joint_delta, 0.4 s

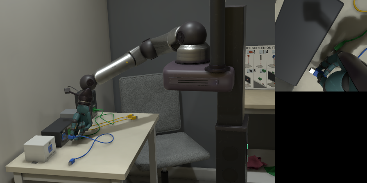R joints 42 104 71 86 91 -51 -47, 569 140 57, 9 87 -49, 3 -50 -87, 3, tips 18 55 117, 22 75 128, 3 71 128, -9 33 68, -20 33 62. Torso joints 844. Base. Camera -227 1430 615, 34 -91 -25, -94 -33 -5

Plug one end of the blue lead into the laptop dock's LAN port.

R494502503488504499493497t502523483i499484497m502486496r500500500l501500500 B500500500
